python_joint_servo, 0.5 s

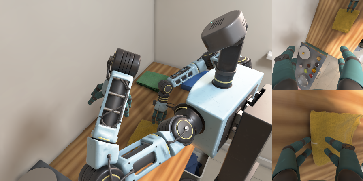R joints 65 41 -98 106 80 -55 -43, 372 -54 48, -11 36 -93, -26 89 37, 35, tips 18 -25 131, 19 26 131, -19 26 131, -19 -26 131. L joints 129 87 -67 134 116 -116 87, 297 313 491, 42 3 -91, -75 -56 -36, 112, tips 19 66 131, 19 -66 131, -19 -66 131, -19 67 131. Torso joints 746. Base. Camera -160 620 987, 56 -53 -63, -71 -70 -4
right.servo_j([1.140, 0.713, -1.718, 1.847, 1.389, -0.967, -0.746])
right.gripper.move(0.035)
right.move_thumb(0.018, -0.025, 0.131)
right.move_index(0.019, 0.026, 0.131)
right.move_middle(-0.019, 0.026, 0.131)
right.move_ring(-0.019, -0.026, 0.131)
left.servo_j([2.246, 1.516, -1.177, 2.338, 2.030, -2.021, 1.514])
left.gripper.move(0.112)
left.move_thumb(0.019, 0.066, 0.131)
left.move_index(0.019, -0.066, 0.131)
left.move_middle(-0.019, -0.066, 0.131)
left.move_ring(-0.019, 0.067, 0.131)
torso.move(0.746)
base.move(0.000, 0.000, 0.000)

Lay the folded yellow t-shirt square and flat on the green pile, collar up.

right.servo_j([1.128, 0.705, -1.722, 1.828, 1.383, -0.956, -0.756])
right.move_thumb(0.018, -0.026, 0.131)
left.servo_j([2.247, 1.514, -1.179, 2.338, 2.029, -2.022, 1.516])
